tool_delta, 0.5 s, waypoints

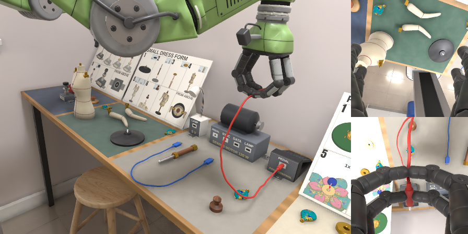R 184 154 515, 0 100 0, -64 0 77, 0, tips 19 -8 131, 18 5 131, -18 10 129, -18 -11 130. L -226 133 994, 0 100 0, 86 0 -51, 126, tips 18 74 147, 18 -74 147, -18 -74 147, -18 74 147. Base. Camera 434, 2 38 92, 100 -6 0

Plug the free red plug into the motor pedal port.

R470599494500500496500t500521482i500469471m500472476r500529476 L499499500 B500500500
